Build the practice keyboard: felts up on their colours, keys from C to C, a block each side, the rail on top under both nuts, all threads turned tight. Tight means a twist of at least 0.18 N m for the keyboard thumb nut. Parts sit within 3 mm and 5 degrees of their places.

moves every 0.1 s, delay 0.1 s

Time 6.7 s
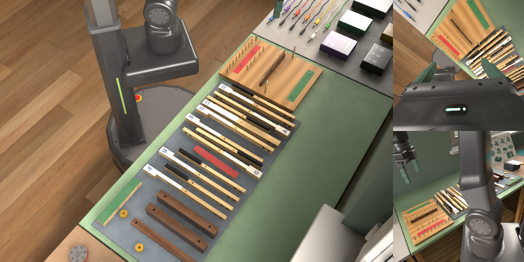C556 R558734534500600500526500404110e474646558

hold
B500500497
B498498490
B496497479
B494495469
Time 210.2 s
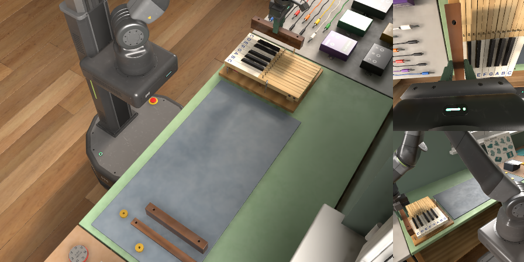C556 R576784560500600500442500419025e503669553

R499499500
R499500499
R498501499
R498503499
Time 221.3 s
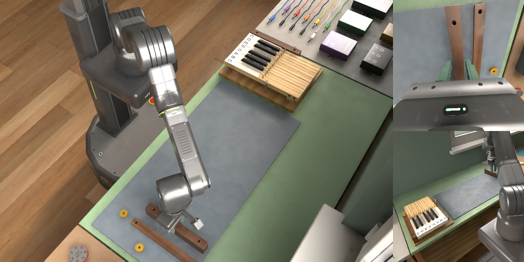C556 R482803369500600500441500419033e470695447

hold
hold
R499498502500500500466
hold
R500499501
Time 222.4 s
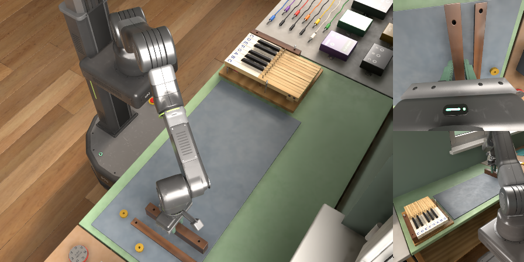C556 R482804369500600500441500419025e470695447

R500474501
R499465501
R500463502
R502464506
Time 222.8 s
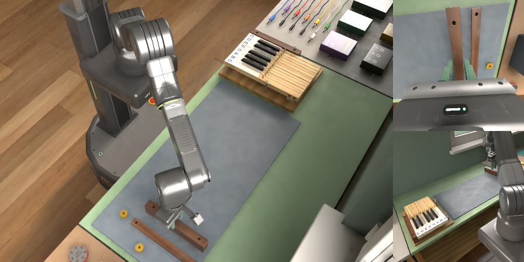C556 R482790369500600500441500419021e469689451

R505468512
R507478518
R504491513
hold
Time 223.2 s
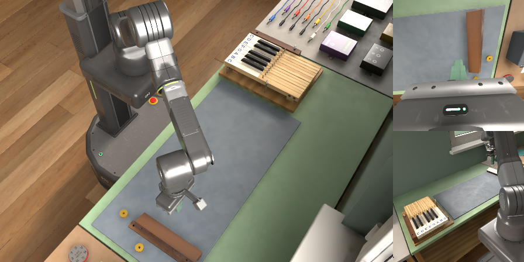C556 R484781374500600500441500419000e469682457

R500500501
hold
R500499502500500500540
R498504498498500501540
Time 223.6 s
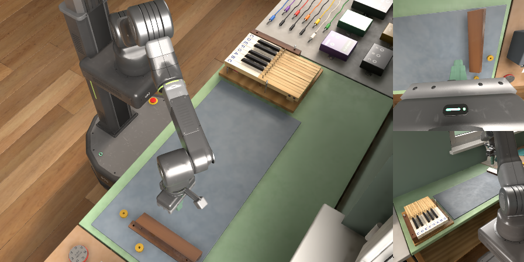C556 R484781374500600500441500419000e469682457

R495512493495499504540
R493519489492499506540
R491522487490499507537
R490524487489499507500
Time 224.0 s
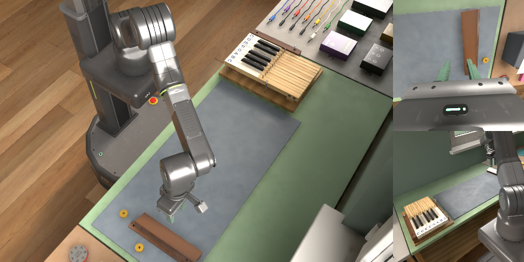C556 R481789370492599490443487419055e471685455

R491524487489499507500
R493520488490499506500
R494516491492499505500
R496509495495500503500
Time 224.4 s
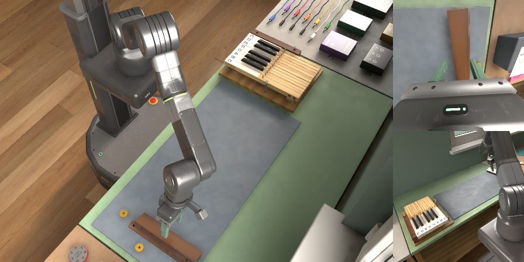C556 R478799364483596476446470421055e473689452

hold
hold
R500500501
R498505499
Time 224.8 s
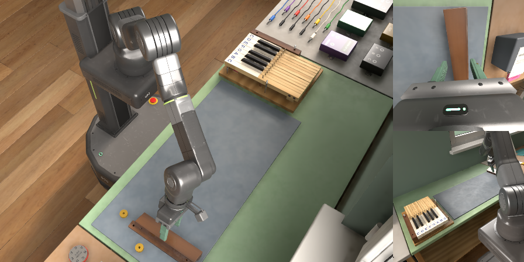C556 R477800363482595474446469422055e473690452

R497510497499500500500
R497510498
R498508499
R498507499
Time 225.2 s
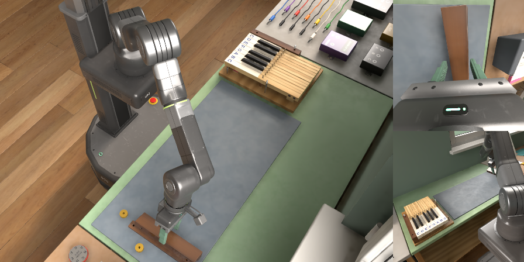C556 R476804362482595474446468422055e473693449

R498507499
hold
hold
R500499501500500500460
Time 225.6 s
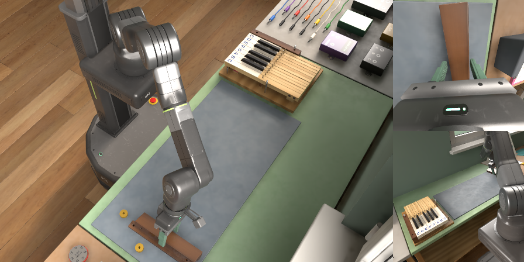C556 R476806361482595474446468422055e473694448

R500499501500500500460
R500499501500500500460
hold
R500499501499500500490
R500499501499500500490
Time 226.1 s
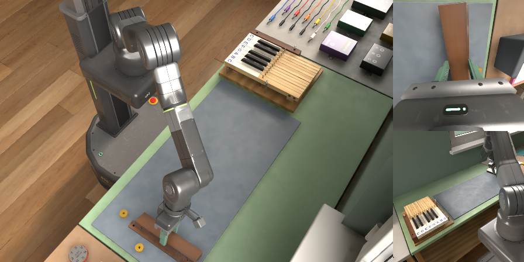C556 R476806361482595474446468422045e473694448

R500499501500500500490
hold
hold
hold
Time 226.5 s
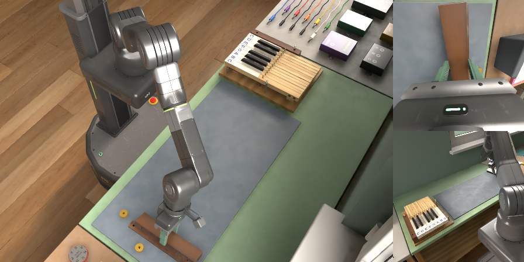C556 R476806361482595474446468422045e473694448

hold
R503494505498500502500
R506491510496500503500
R510492516492500505500
R513496520489501507500
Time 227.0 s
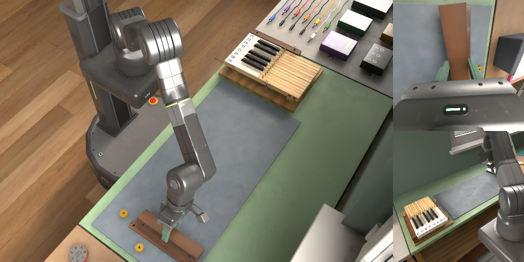C556 R478804365477592468448461425045e476691452

R515497522488501508500
R514498521489501509500
R513499519488501509500
R511499517488500508500
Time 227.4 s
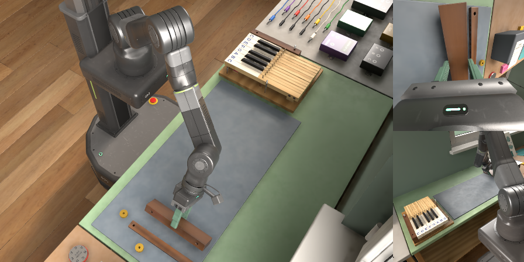C556 R485804374465581452453441434045e483688458

R508500513488500508500
R505501508487500509500
R504502505486500509500
R502502505486500510500
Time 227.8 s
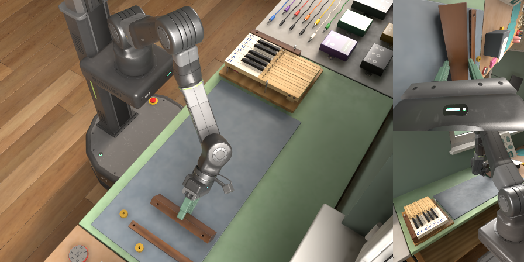C556 R488805378455564438462424448045e488692458

R502500505486500510500
R503500505487500509500
R501500503492500506500
R500500501
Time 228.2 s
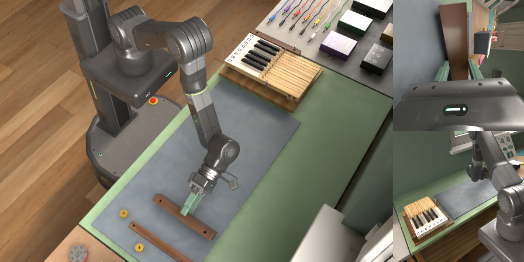C556 R489805379448546428473411462045e493699456

hold
hold
hold
R499500501500500501500
hold
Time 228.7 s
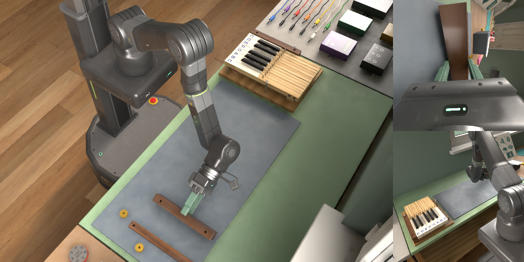C556 R489806379448546428473411463045e493699456

hold
R499500501500500500510
R499500501500500500503
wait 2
R500501502
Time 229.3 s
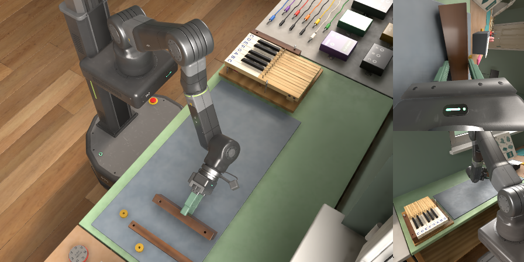C556 R489805379448545428473411463047e493699456

R501501503
R501501504
R501501504
R502501505
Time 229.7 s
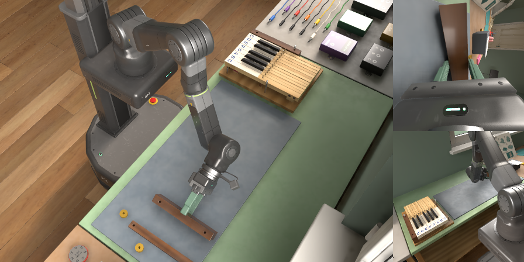C556 R489805379448545427474411464046e493699456

R502501505
R502501505
R502501505
R503501505
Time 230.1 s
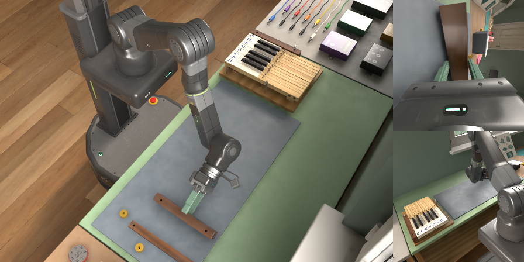C556 R490805381448545427474411464047e494699457

R503501505
R503496506
R503486507
R502480505502500499486
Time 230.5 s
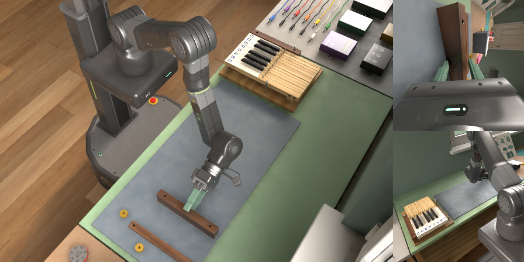C556 R491803383448545428474411463048e495697459

R501481502503500498500
R499488500506500495500
R498495500511500492500
R499499500514500490500
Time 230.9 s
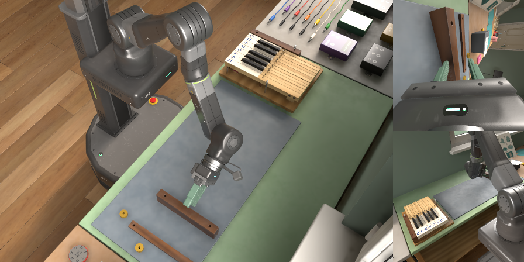C556 R491798383452556433467417454034e491689463

R500499500515500489500
R498499499515500489500
R498500499515500490500
R498500499515501490500
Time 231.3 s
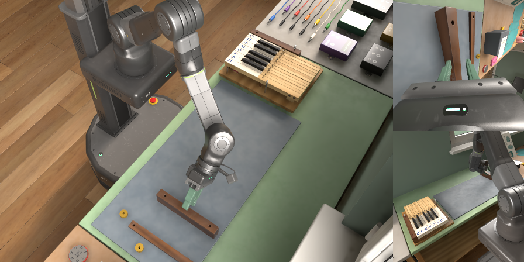C556 R491798382463577449455437437034e486683464

R498499499515501489500
R498499499515500489500
R499499500515500489500
R499499500515500489500
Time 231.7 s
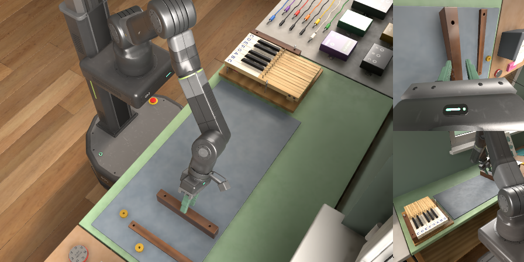C556 R490798381477592468446461425034e481682463

R499499500515500489500
R498499500515500490500
R499498500514500490500
R500497500512500491500
